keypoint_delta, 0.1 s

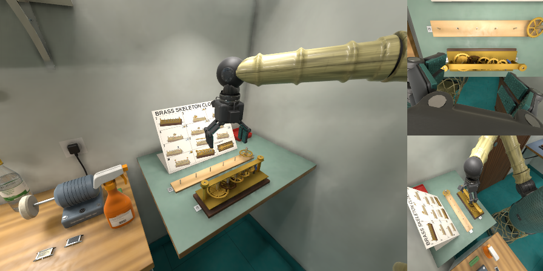R 80 282 492, 0 100 0, 96 0 26, 112. Base. Camera 1350, 0 46 89, 100 0 0

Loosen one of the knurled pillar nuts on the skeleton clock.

R486500484537500520464500481 B500500500
